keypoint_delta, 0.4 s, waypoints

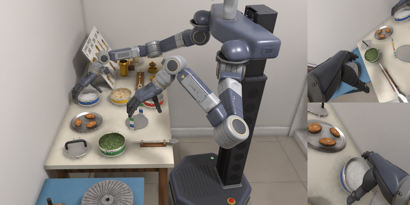R -376 844 1322, -4 100 -3, -84 -4 -54, 96, tips 15 -29 113, 21 122 114, 4 123 115, -13 123 111, -29 119 90. L -39 647 901, 0 100 0, 100 0 6, 96, tips 15 12 123, 21 -106 124, 4 -106 125, -13 -107 122, -28 -104 102. Base. Camera 883, 0 56 83, 100 1 0

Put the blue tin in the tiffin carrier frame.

R499502501500501500501501498t500505503i500495504m500495504r500495504l501496504 L500500500 B500500500
